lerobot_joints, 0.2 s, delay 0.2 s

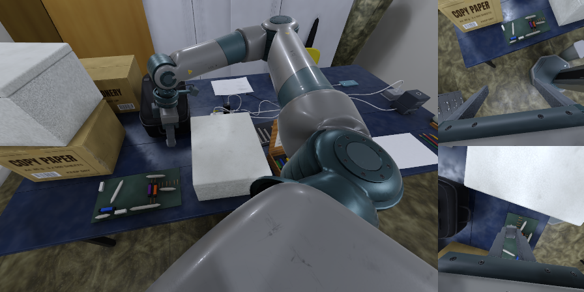R joints 96 51 -98 124 -91 76 10, 515 -200 987, 7 14 -99, -90 44 0, 27. L joints 108 95 -84 136 108 -90 -1, 373 415 1113, 21 -22 -95, -71 -70 0, 128. Torso joints 731. Base. Head -45 52. Camera 108 -52 1450, 44 -44 -79, -70 -71 0
{"right_j1.pos": 96.1, "right_j2.pos": 50.5, "right_j3.pos": -98.3, "right_j4.pos": 124.3, "right_j5.pos": -90.6, "right_j6.pos": 75.7, "right_j7.pos": 10.1, "right_grip.pos": 21, "left_j1.pos": 108.1, "left_j2.pos": 94.8, "left_j3.pos": -83.5, "left_j4.pos": 136.3, "left_j5.pos": 107.7, "left_j6.pos": -90.1, "left_j7.pos": -1.2, "left_grip.pos": 100, "t1.pos": 731.1, "forward.pos": 0.0, "left.pos": 0.0, "turn_left.pos": 0.0, "pan.pos": -44.6, "tilt.pos": 51.6}

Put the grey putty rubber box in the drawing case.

{"right_j1.pos": 99.7, "right_j2.pos": 71.3, "right_j3.pos": -96.1, "right_j4.pos": 133.4, "right_j5.pos": -85.5, "right_j6.pos": 81.3, "right_j7.pos": -1.2, "right_grip.pos": 19, "left_j1.pos": 108.2, "left_j2.pos": 94.7, "left_j3.pos": -83.4, "left_j4.pos": 136.3, "left_j5.pos": 107.7, "left_j6.pos": -90.3, "left_j7.pos": -1.1, "left_grip.pos": 100, "t1.pos": 730.1, "forward.pos": 0.1, "left.pos": 0.0, "turn_left.pos": 0.0, "pan.pos": -44.5, "tilt.pos": 51.5}
